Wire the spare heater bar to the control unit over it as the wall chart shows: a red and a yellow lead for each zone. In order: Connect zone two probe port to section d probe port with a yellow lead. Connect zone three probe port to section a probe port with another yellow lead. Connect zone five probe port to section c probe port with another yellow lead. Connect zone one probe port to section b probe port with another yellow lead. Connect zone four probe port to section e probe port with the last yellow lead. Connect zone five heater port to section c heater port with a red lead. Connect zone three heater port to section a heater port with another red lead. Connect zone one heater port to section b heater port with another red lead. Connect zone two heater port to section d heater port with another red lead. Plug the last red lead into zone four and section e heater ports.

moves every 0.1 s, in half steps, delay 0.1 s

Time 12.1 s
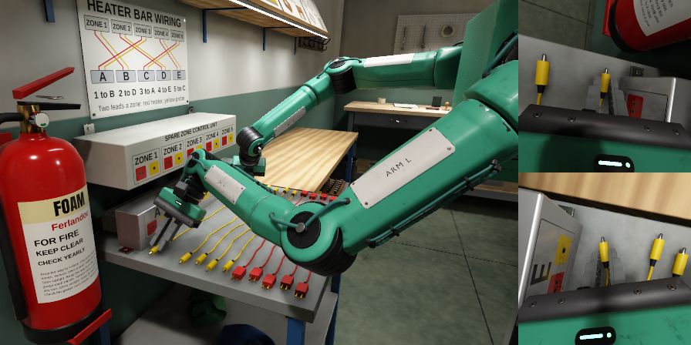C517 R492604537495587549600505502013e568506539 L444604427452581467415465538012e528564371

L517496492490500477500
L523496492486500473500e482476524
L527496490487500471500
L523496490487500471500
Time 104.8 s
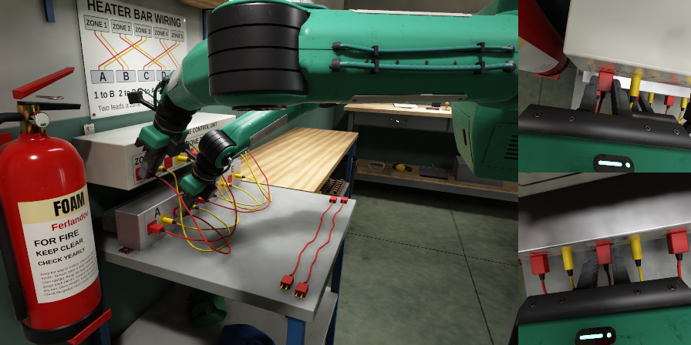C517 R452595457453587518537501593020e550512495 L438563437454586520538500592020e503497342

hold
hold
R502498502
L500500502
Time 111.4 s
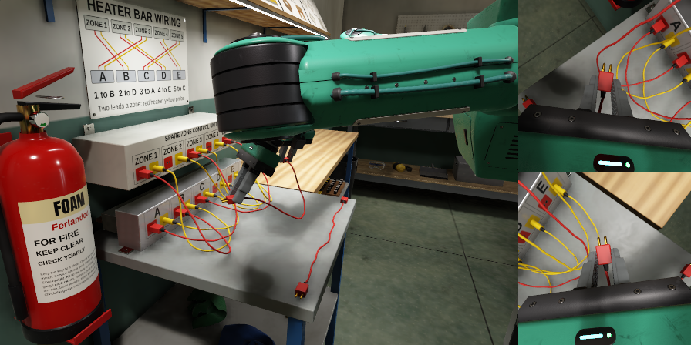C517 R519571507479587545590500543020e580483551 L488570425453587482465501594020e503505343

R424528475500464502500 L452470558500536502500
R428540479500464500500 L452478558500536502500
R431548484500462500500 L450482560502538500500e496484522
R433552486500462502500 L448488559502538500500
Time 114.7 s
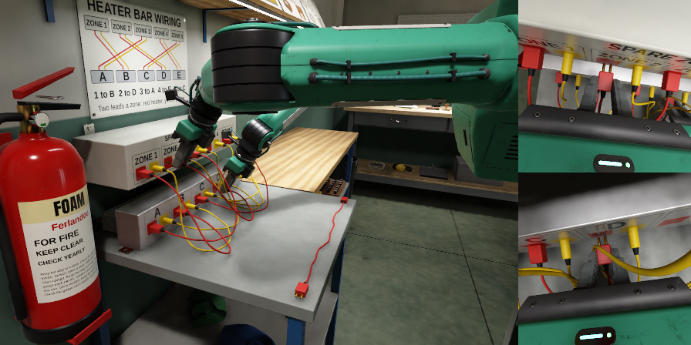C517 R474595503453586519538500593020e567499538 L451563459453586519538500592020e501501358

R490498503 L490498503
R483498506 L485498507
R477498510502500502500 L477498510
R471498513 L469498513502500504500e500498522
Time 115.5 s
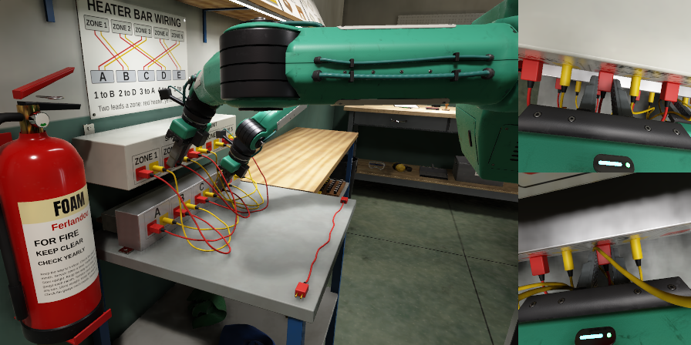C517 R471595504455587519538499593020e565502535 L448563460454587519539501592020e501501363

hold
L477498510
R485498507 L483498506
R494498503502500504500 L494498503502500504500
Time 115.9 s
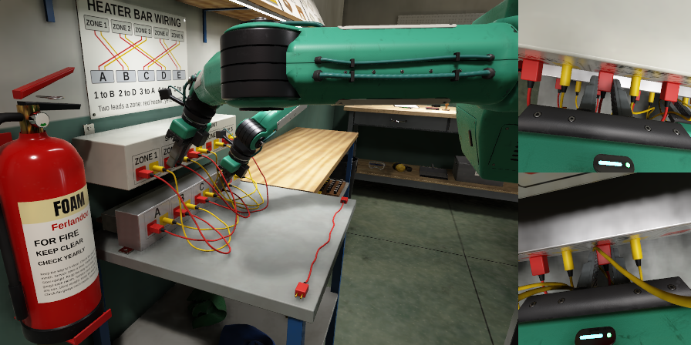C517 R471595504454587519538499593020e565502535 L448563460454587518539501592020e501501363

R500498500 L500498500
R506498499500500502500 L506498499502500502500
L506498499
hold
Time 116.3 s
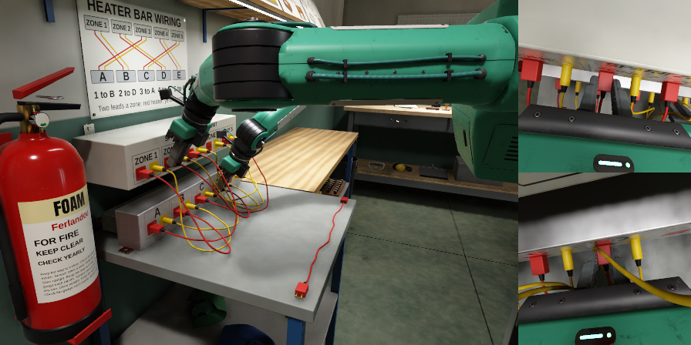C517 R471595504454587519538500593020e565501536 L448563460454587519539500592020e501501361

hold
R504498500500500500510 L504498498500500500510
hold
hold
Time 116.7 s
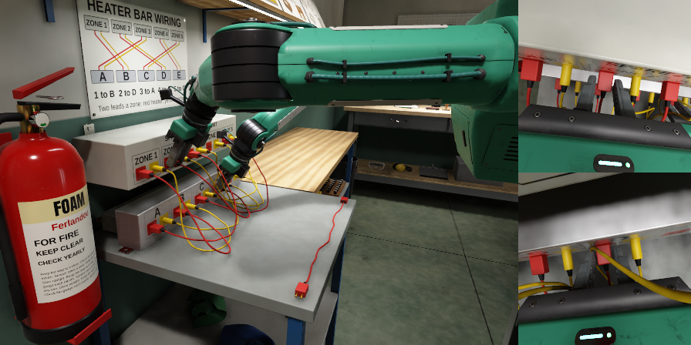C517 R471596504454587519538500593030e565501536 L448563460454587519539500592030e501501361

hold
hold
R500498500 L500500500
R510490497 L513496495
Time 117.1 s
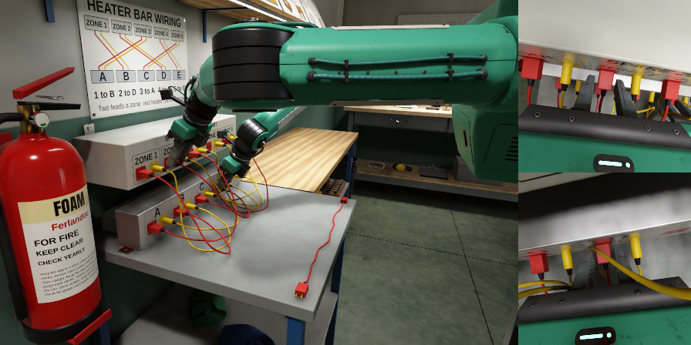C517 R471595504454587519538500593030e566501536 L448563460454587519539500592030e501501360

R529476489 L534490485
R550462485500510500500 L553486473500490500500
R570454484500524500500 L568486460500476500500
R580452487500534500500e511460513 L577492451500466500500e500490474
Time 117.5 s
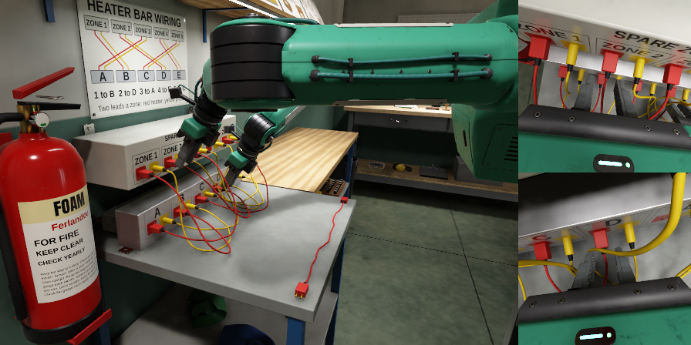C517 R479590502455587521543500590030e567497539 L456561456453587517533500594030e501500356

R585456492500538500500 L577498445500462500500e502494480
R589460494500538500500e506480505 L574504443500462500500e502500480
R591464496500538500500e515480515 L574510443500462500500e500508482
R592468501500538500500 L572510440498462500500e502508482
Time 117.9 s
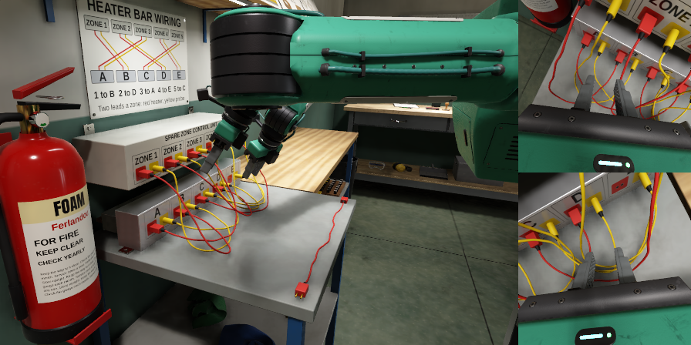C517 R497581500462586533566500575030e571488543 L473561444449586504506500600030e502499350

R596472501500538498500 L572512440498462498500
R598476505500538498500 L572518438498462498500
R598480507500538500500e516486518 L570520436500462500500
R598486507500538500497 L570524436500462500497
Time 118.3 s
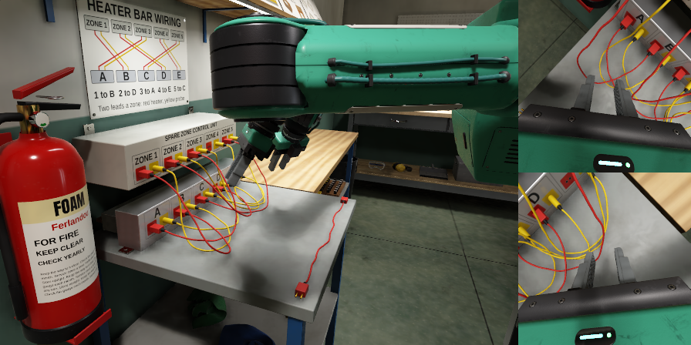C517 R518575501473586542584500554030e576485548 L488564430451586489478500598030e503501345

R600490507500538498500 L568526438498462500500
R601498511500538498500 L568530438498462498500
R599502513500538500500 L566530440498462498500
R599510513500538500500 L564534440500462500500e508532483
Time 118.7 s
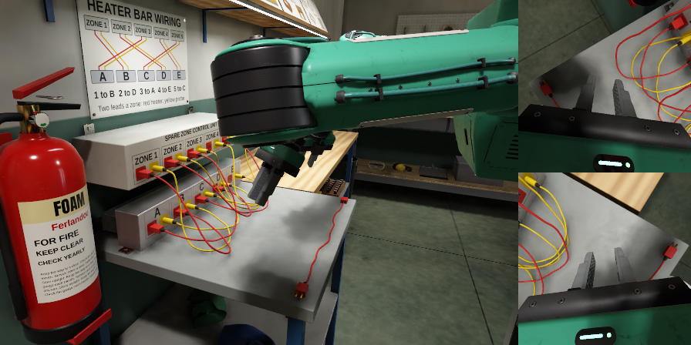C517 R542573503487586549597501525030e582485554 L505571415457587474448500585027e504509340

R597518513500538498500 L564538440500462500500
R593528515500538498500e520528518 L562544441498464500500
R587540514500538500500e520530520 L558550443498464500500
R577552513500536500500e519546516 L553556449500462500500
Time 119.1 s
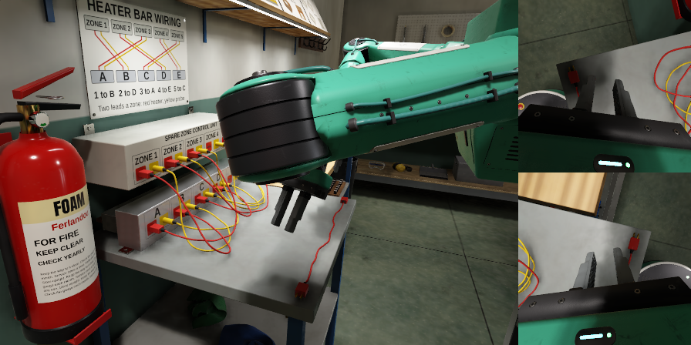C517 R560578506500586550600500500027e586489557 L516580404465586464429500570027e506515337

R561564512500536498500e513556511 L546562456500462500500e509526489
R543566508500536498500e508554505 L535560467500464500500e517546486
R524552502500536500500 L520546484500464500500e536588477
R510534499500528500500 L511532491500472498500e542594478
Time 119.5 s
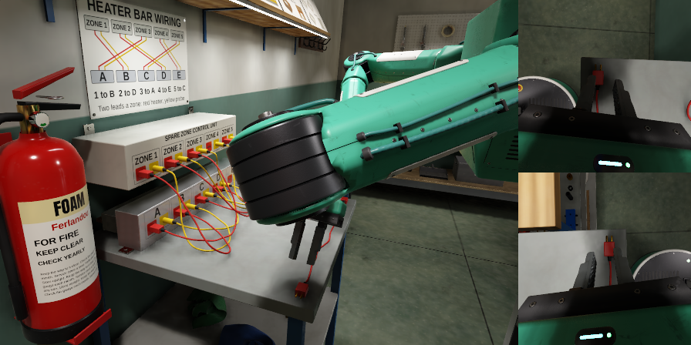C517 R571592509514586548596500472027e589500560 L525593395476586456412500547027e510524333

R504512498500514500500 L505514494500486500500e525550488
hold
hold
hold
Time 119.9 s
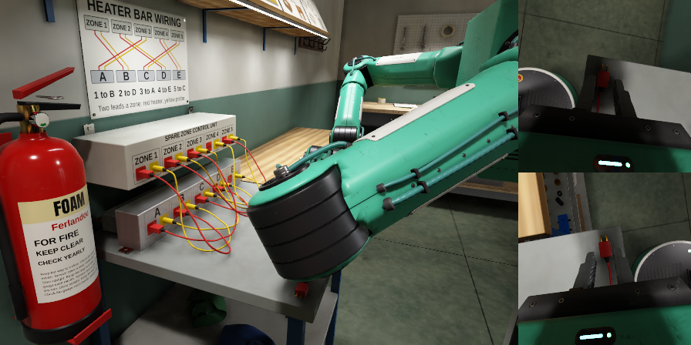C517 R572595508519586547593500463027e589504560 L526596394481586454408500538027e515537330

hold
hold
R500498498
hold
hold
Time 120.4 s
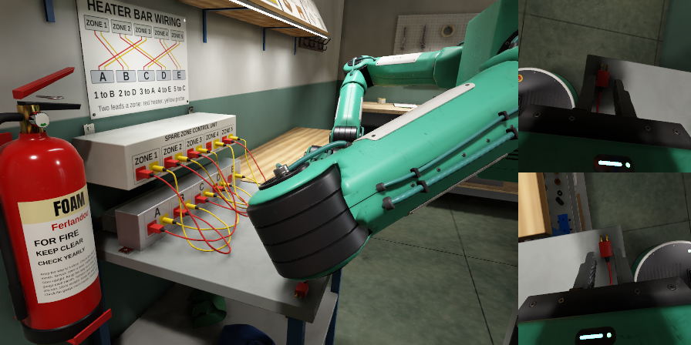C517 R572595508519586547593500463027e589504560 L526596395481586454408500538027e515537330

hold
R506516505500502502503 L502516496500500500503
R507534509 L503532494
R507536509500502500500 L501534494
R503530506 L499530494
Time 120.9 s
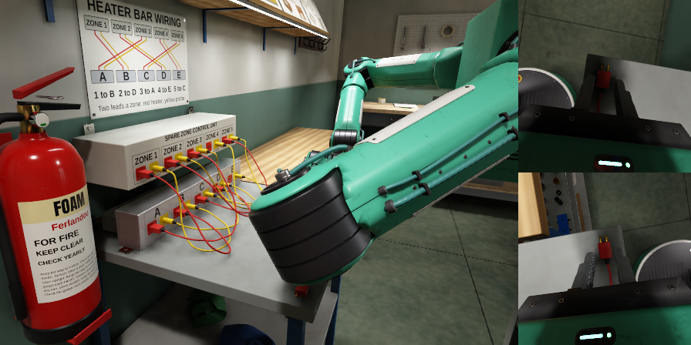C517 R572599509519586547593500462030e590506560 L526599394481586454408500538030e516538329

R504524504 L499524494
R504516502 L500516496
R502508502 L502508498
R502504500 L502504498
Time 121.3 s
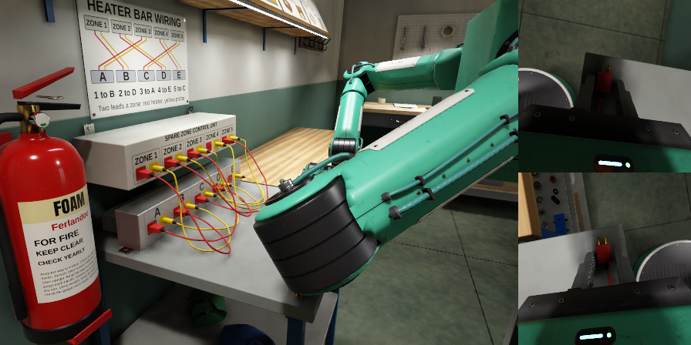C517 R573604511519586547592500462030e590509560 L525605393481586454408500538030e517540329

hold
hold
R502500500500500500470 L502500498502502500470
hold
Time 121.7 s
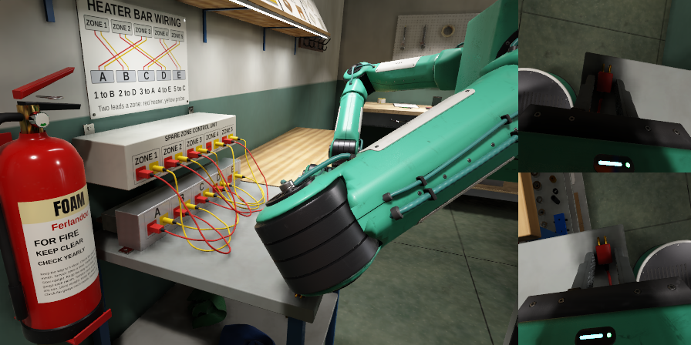C517 R573605511519586547592500462030e590510560 L525605393481587454408500539028e518540328

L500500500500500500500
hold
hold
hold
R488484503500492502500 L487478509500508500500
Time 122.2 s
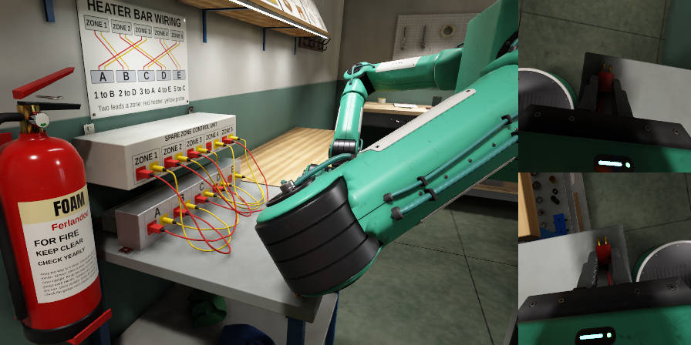C517 R573605511519586547592500462020e590510560 L525605393481587454408500539020e518540328

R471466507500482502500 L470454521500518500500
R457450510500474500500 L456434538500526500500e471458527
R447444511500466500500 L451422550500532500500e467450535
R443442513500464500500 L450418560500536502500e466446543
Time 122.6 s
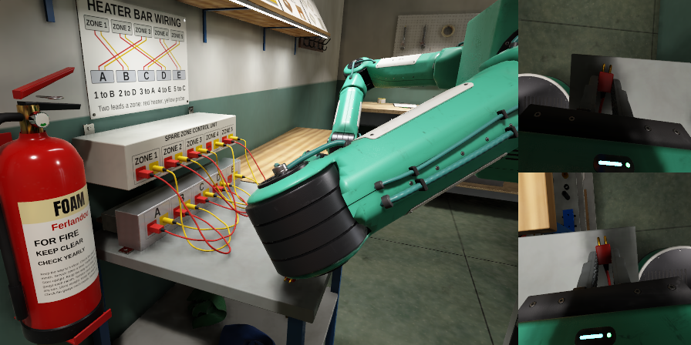C517 R565597512511587549597501476020e589501560 L518595399474587458415500553021e512532333

R441442513500464500500 L455422568500536502500e459424552
R437444510500464500500 L461428577500536500500e458406566
R435448512500462500500 L464434585500536500500e463400571
R433452512502462500500 L467440591502536500500e473412570
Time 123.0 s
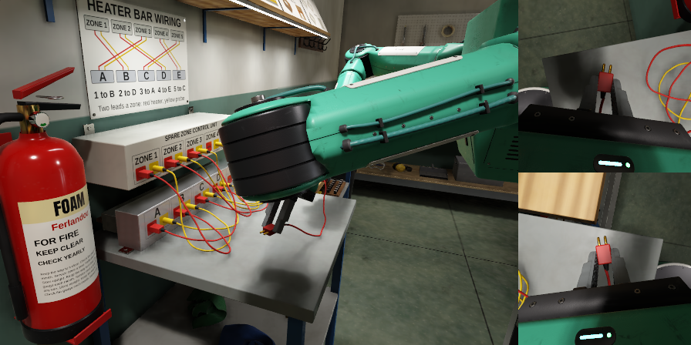C517 R553586515499587550600500501020e589493560 L509580412464586465430500572020e506519342

R431456512500464502500 L473446596502536500500e484440567
R427462509500464500500 L477454598500536500500e492466570
R423468509500464500500 L478462602500538500500e495474570
R421480509500462502500 L478468606502538500500e499476572
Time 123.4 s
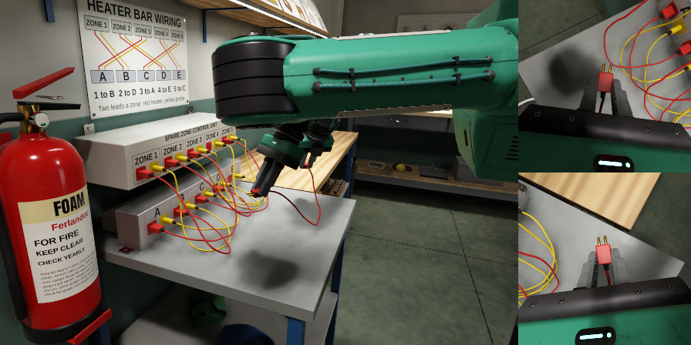C517 R537577517486587548596500529020e590484560 L502569434456586476452500588020e501504358

R419492509500462502500 L480474609502536500500
R419504509502464500500 L482478609502536500500
R421516507500464500500 L480484609502538500500
R425528507500462502500e479514486 L476490608502538502500
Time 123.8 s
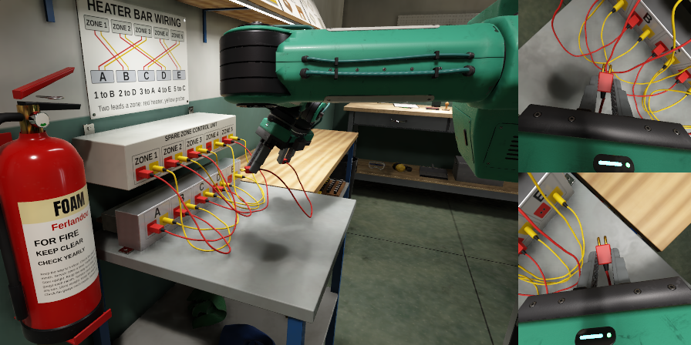C517 R519575519473586542584500554020e588483558 L497563458451587489479500598020e502500374

R429538507500462502500e481518488 L472494608502536502500
R435544506500462500500 L466498605502536500500
R439550504500464500500 L460502603502536500500
R443552503500464502500e483548490 L451504596502536500500
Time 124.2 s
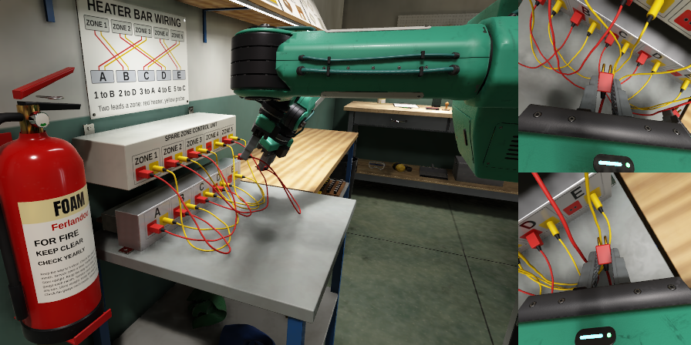C517 R501585522461587531562500578020e583488555 L489562485450587505510500599020e505500392

R447552503500464502500e492560497 L446506585502536500500
R462544502500468500500e494550499 L452506562502532502500
R476530502500476500500 L462504539502526502500
R488512497500486500500 L478500516
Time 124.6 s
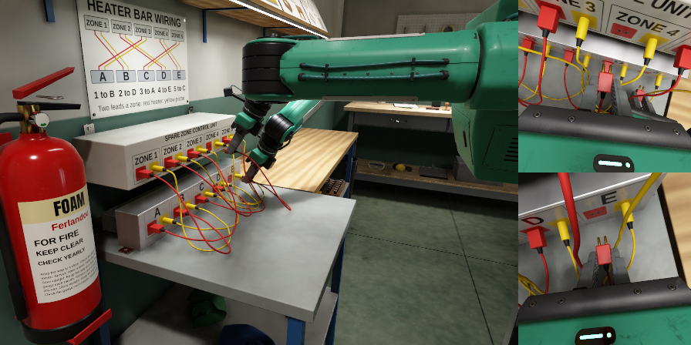C517 R491594523455586522543500590020e582496554 L480563501453587516532501595020e508502399

L494500499502504500500
R502500498
hold
hold
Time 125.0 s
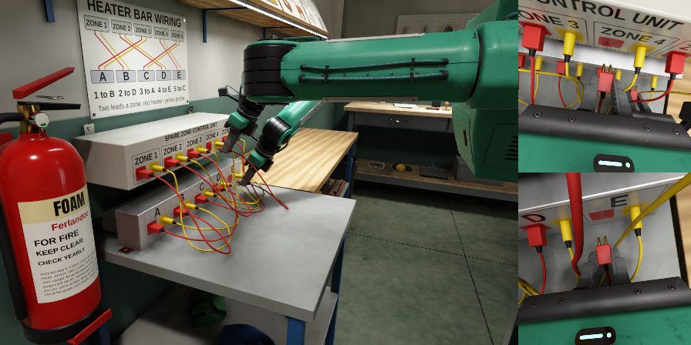C517 R489596523453586519537500593020e581498554 L477564504454586520539500592020e508503400

hold
R502498496
R503498494 L500498496
hold
hold
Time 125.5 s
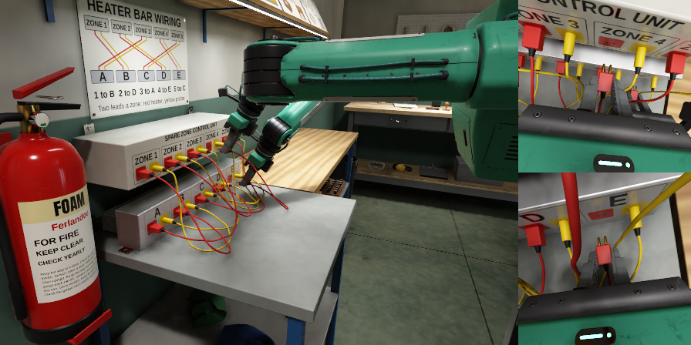C517 R490596522453586519537500593020e581498554 L477564503454586520538500592020e508503400

hold
R491496509 L488494501
R480492520 L475490508498500500500
R474492518 L473492510
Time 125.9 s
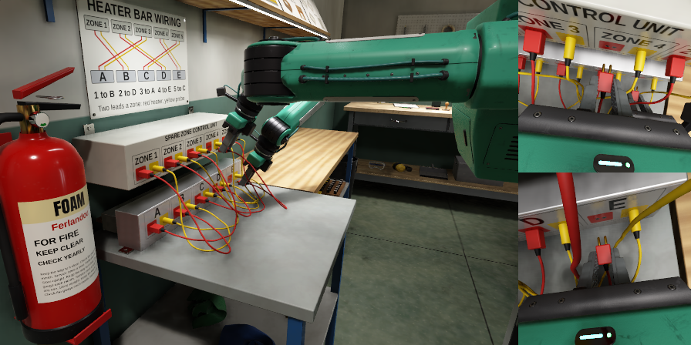C517 R488596524454587519538500593020e581498554 L475563504454586519538500592020e508503400

R477494510 L477496508
R481496506 L482496504
R484494504 L486496503
R484496504500500502500 L486498505502500500500
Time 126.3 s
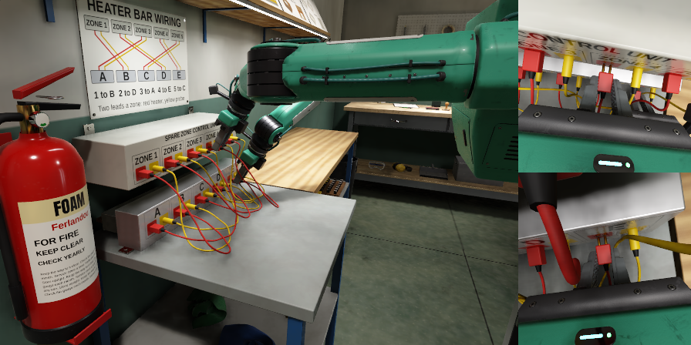C517 R483596527454587519537500593020e580498552 L470563506454587519538501592020e510503403

R477496510 L477498508502500502500
R471498511502500504500 L469498509502500504500
R467498513 L467498509
R469498513 L467498509503500506500
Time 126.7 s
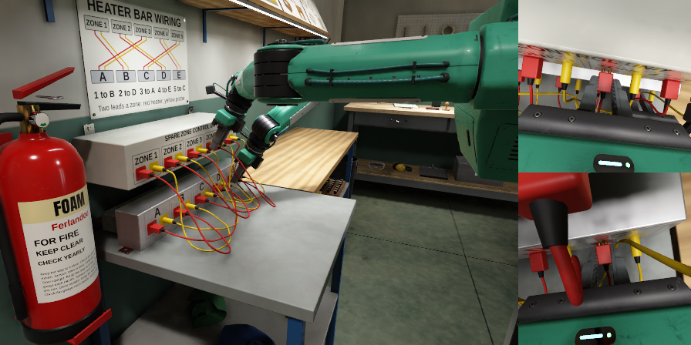C517 R481595527454587518537500593020e578499551 L468563507455587518538501592020e511504406

L475498508
hold
hold
hold
R485498507 L486498503
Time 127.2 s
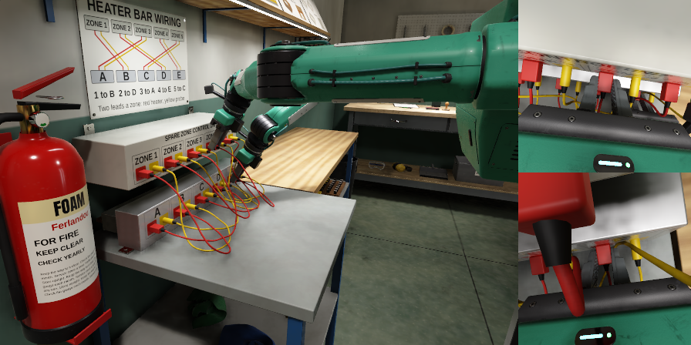C517 R480595528454587518537500593020e577500550 L467563507455587518538501592020e512505408

R494498503502500504500 L494498499504500504500
R500498500500500502500 L500498498e495490491
R506498499 L505498494502498502500
L505498494
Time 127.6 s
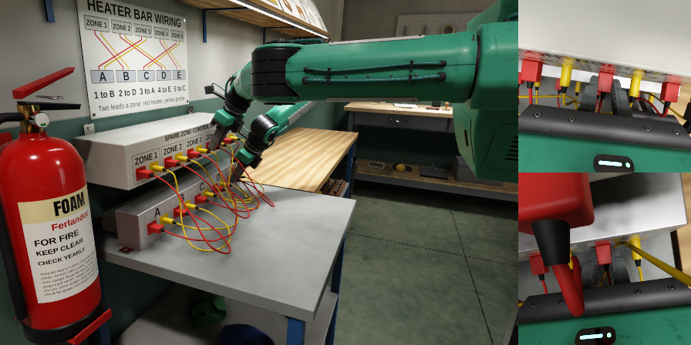C517 R480595528453587518537500593020e578499551 L467563507454587519539500592020e511503406

R504498496
hold
hold
R504498498500500498510 L505498494500500500510
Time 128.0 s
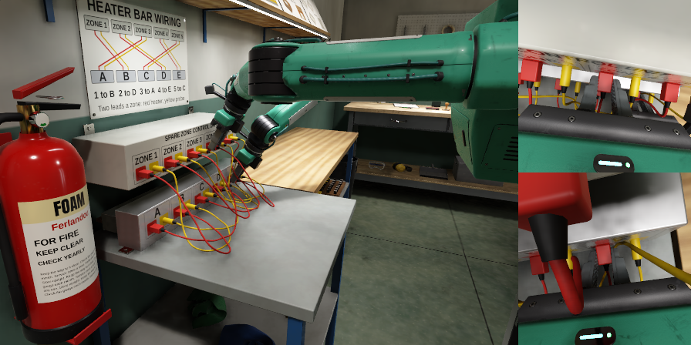C517 R480595528453586518537501593020e578499552 L467563507454587519538500592020e510503405

hold
hold
hold
L500498498
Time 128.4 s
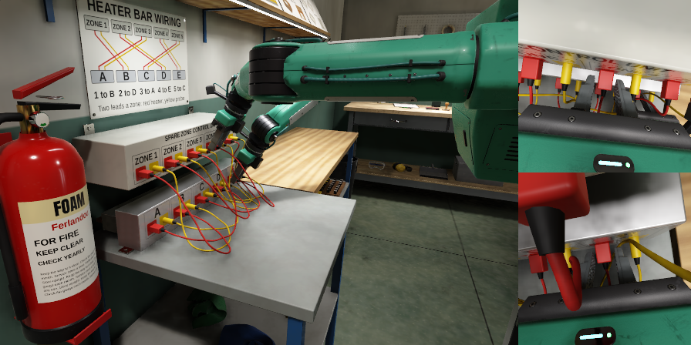C517 R481595528454587518537500593030e579499552 L468563507454587519538500592030e510503405

L500498500
R509492495 L511492493
R527480486 L532480479
R546468478 L550468460
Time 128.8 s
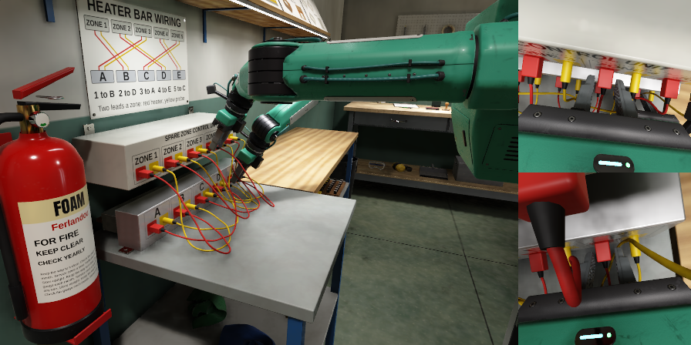C517 R483594527454587518537500593030e580497553 L470561506454587519538500592030e509502402

R559458473 L562464441
R565450472e515486513 L563468426e476478432
R565448472e530462521 L558474415e475478423
R563446472 L549480408e479486420
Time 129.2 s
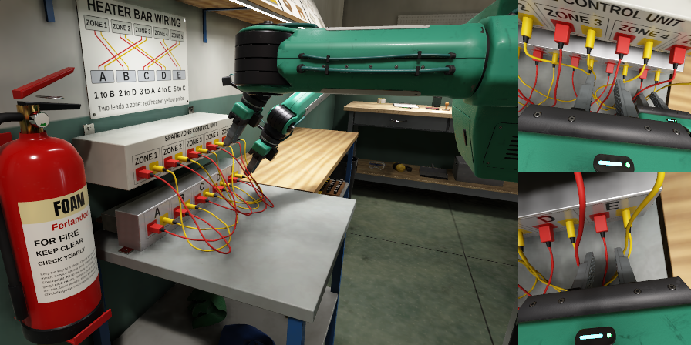C517 R495585522454587519537500593030e586492558 L482555493453586519538500592030e505498391

R563444474500500500500 L543486404
R559442473500500500514 L537490401498500498514
R559442473 L534494399
R557438475500500500523 L530494396500498498525
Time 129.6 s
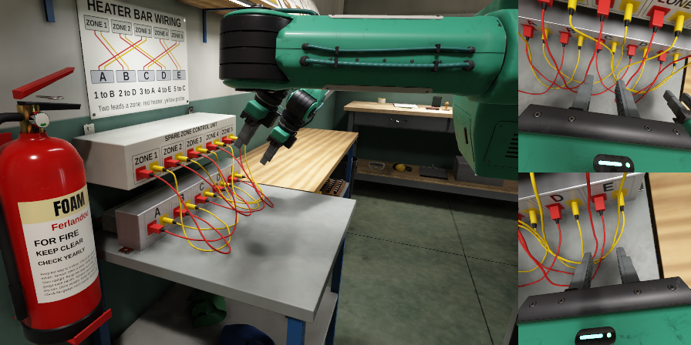C517 R510571516453586518537500593044e596482563 L492552470454586519539500592044e501495367

R557438475 L526498396e503490408
R554438477500500498514 L522500398498500500514
R550438479 L517502399
R544444480 L514504413498500500503
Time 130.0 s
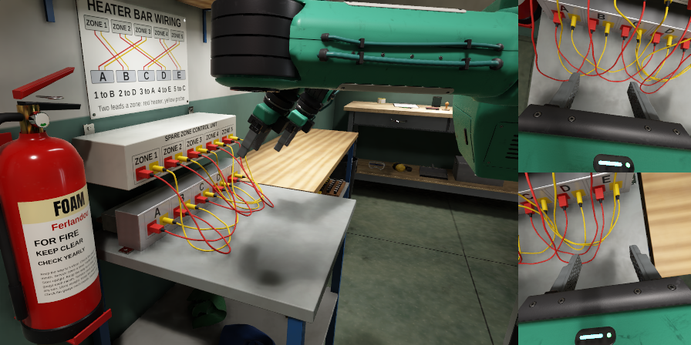C517 R520560512453586519537500593073e602476566 L496551451454586519538500592072e502494352

R534458485 L510504433
R519474492 L506502458
hold
R502498500500500500503
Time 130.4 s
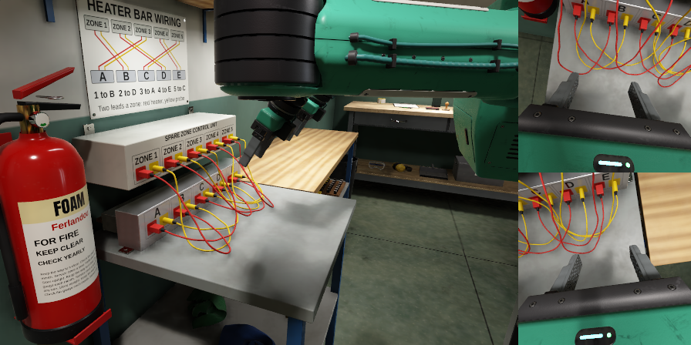C517 R526552509453587519537500593073e607472567 L497552438454587519538500592075e504495337

hold
hold
hold
hold
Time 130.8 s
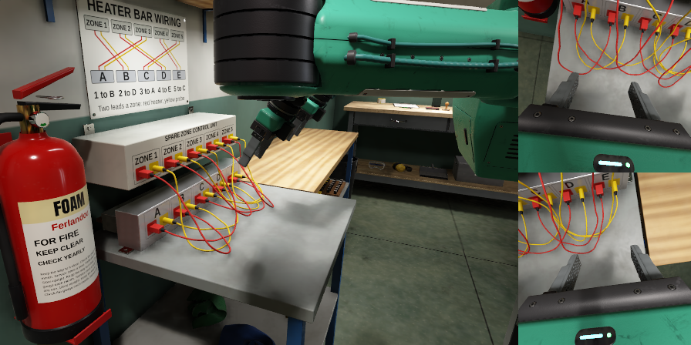C517 R526552509453587519537500593076e607472567 L497552438454587519538501592075e504495337

L502498498
hold
hold
hold
